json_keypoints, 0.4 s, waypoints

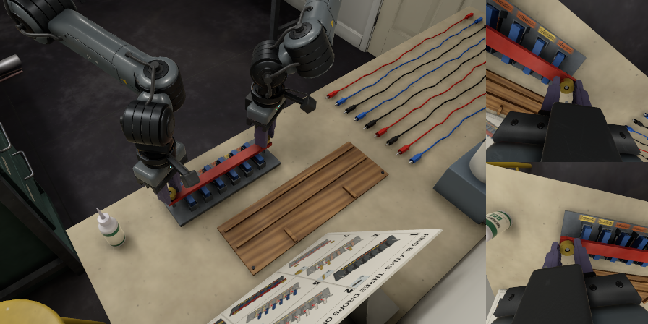R 316 -121 70, 0 0 -100, -50 87 0, 25. L 278 132 70, 0 0 -100, -53 85 0, 25. Base. Camera 747 -177 710, -53 28 -80, 47 88 0
{"right": {"points": [315.8, -121.0, 190.5, 326.9, -140.9, 70.6, 304.4, -102.0, 70.4]}, "left": {"points": [278.2, 131.8, 190.2, 266.4, 150.9, 70.2, 290.1, 112.8, 70.2]}, "base": [0.0, 0.0, 0.000]}

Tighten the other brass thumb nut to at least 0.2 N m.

{"right": {"points": [316.1, -120.5, 190.4, 319.8, -130.1, 70.4, 312.9, -111.4, 70.4]}, "left": {"points": [278.6, 133.1, 190.3, 274.7, 142.5, 70.3, 282.4, 123.8, 70.3]}, "base": [-0.2, 0.2, 0.000]}
